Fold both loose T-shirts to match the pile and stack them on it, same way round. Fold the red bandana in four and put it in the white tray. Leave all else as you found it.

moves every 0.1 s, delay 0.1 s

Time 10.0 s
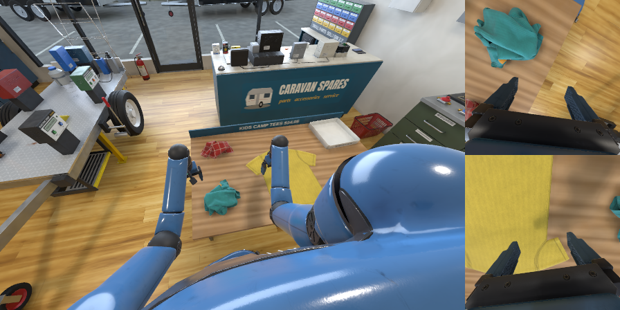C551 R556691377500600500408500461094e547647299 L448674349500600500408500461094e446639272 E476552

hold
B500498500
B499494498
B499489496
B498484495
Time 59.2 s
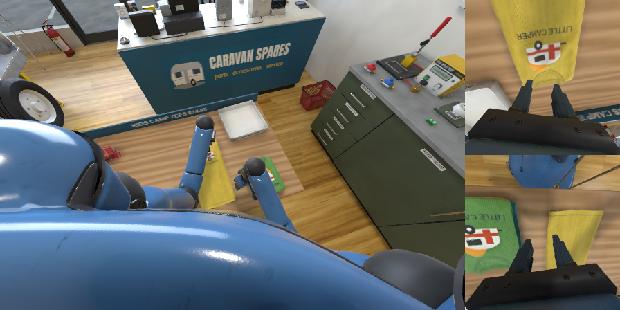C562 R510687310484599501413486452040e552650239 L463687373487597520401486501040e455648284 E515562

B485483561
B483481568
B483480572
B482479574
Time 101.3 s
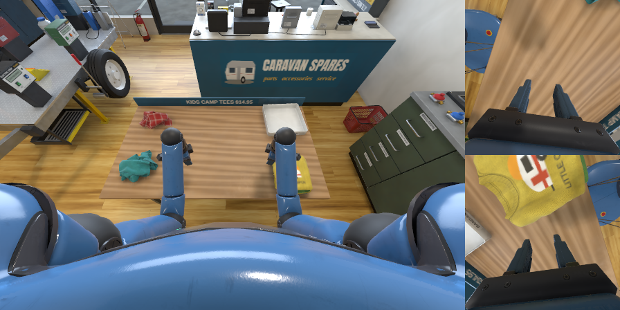C560 R549675349500599514466513407044e552649268 L443674349500599514466487593045e445649268 E500560

B503566501
B503566501
B503565500
B503565500
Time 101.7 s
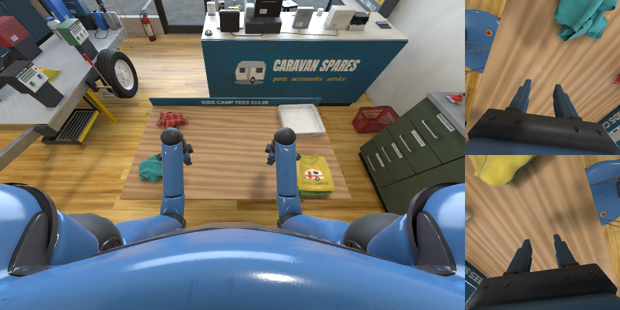C560 R549675348500599514466513407044e552649267 L443674349500599514466487593045e445649268 E500560

B503564501
B503563500
B502561500
B502559500
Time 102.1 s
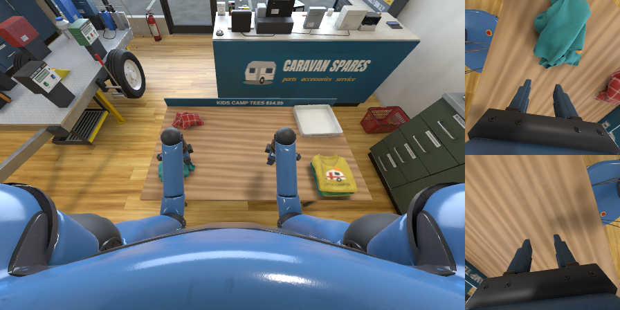C560 R549675348500599514466513407044e552649267 L443675349500599514466487593045e445649268 E500560

B503557501
B503555501
B502553500
B502550500
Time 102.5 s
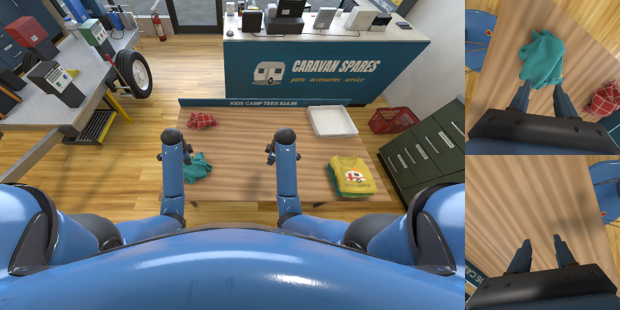C560 R549674349500599514466513407044e552649268 L443674349500599514466487593045e445649268 E500560

B502547500
B502544500
B502541500
B502537500
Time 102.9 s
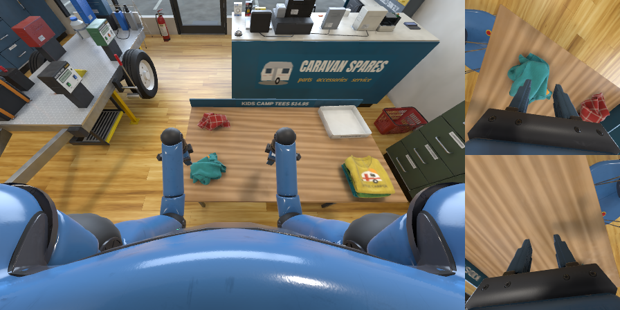C560 R549674348500599514466513407044e553649267 L443675349500599514466487593045e445649268 E500560

B501533500
B501529501
B501526501
B501522500
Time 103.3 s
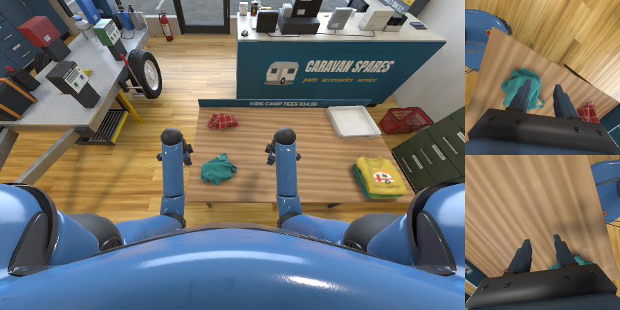C560 R549675348500599514466513407044e553649267 L443675349500599514466487593045e445649268 E500560

B501517500
B501513500
B500509500
B500505500
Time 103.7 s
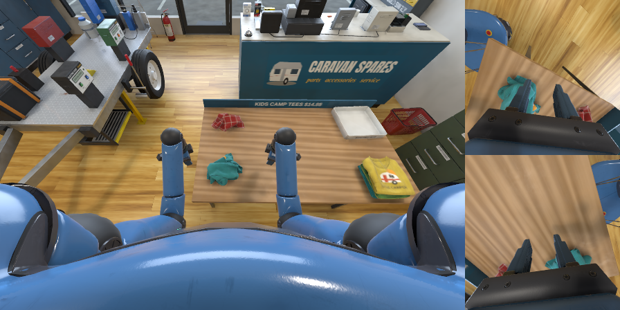C560 R549674348500599514466513407044e553649267 L443675349500599514466487593045e445649268 E500560

hold
hold
hold
hold
